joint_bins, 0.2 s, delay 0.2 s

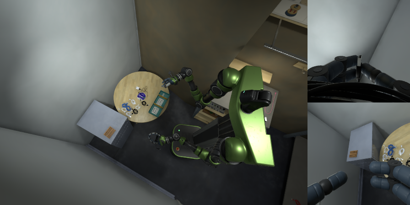R joints 39 -2 138 81 -90 97, 488 -291 800, 79 21 -57, -16 -84 -52, 30, tips 0 -24 129, 12 23 131, -12 23 131. L joints -26 -18 105 -84 -53 14, 539 137 616, 98 -19 7, 21 94 -26, 1, tips 0 11 144, 12 -8 146, -12 -8 146. Torso joints 821. Base. Camera 494 336 1984, 4 -36 -93, -99 -13 1

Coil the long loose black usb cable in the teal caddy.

128 126 132 128 128 129 61 128 128 128 128 128 128 128 128 128 129 125 130 127 129 129 0 128 128 128 128 128 128 128 128 128 128 159 99 112
